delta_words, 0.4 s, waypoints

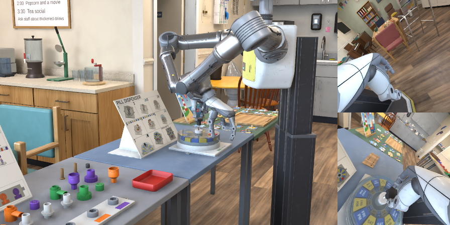R 156 445 2086, 0 100 0, 63 0 78, 19, tips 15 26 134, 17 73 135, 7 48 68, -11 47 60. L 204 397 1541, 1 100 0, -91 0 43, 35, tips 13 -15 134, 16 -86 135, 7 -47 80, -11 -43 71. Base. Camera 600, 0 20 98, 100 0 0

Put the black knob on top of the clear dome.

R down 6 away 2 tipaway 0 close 15t502522494i502479493m500499501r500499500 L away 2 tipaway 0t500500500i500501500m500499499r500500500 B500500501
